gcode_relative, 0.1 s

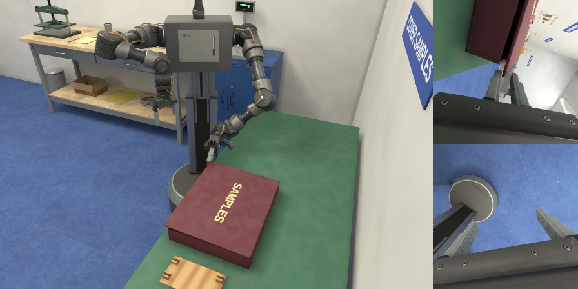R 391 -169 1003, -1 -1 -100, 77 -64 0, 110. L 604 49 878, 93 -25 -26, 26 -1 96, 18. Base. Camera 1766 56 1752, -83 2 -56, 2 100 0

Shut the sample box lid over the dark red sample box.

T2 G91 G1 X0.2 Y0.0 Z-2.1 A0.4 B0.3 C0.0 S17.1
